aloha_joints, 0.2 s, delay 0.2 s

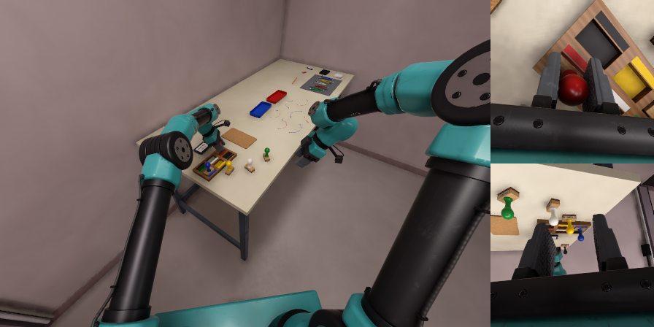R joints 5 23 109 13 42 -90, 554 -288 181, 14 47 -87, -96 27 0, 43. L joints -11 72 42 10 67 91, 815 24 52, -5 -48 -87, -99 12 -1, 26. Camera 50 -10 703, 69 -8 -72, -12 -99 0
[-0.200, 1.263, 0.736, 0.176, 1.167, 1.590, 0.28, 0.081, 0.407, 1.894, 0.233, 0.728, -1.566, 0.46]

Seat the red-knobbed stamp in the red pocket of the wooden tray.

[-0.198, 1.269, 0.736, 0.177, 1.162, 1.587, 0.13, 0.081, 0.407, 1.894, 0.233, 0.728, -1.566, 0.46]
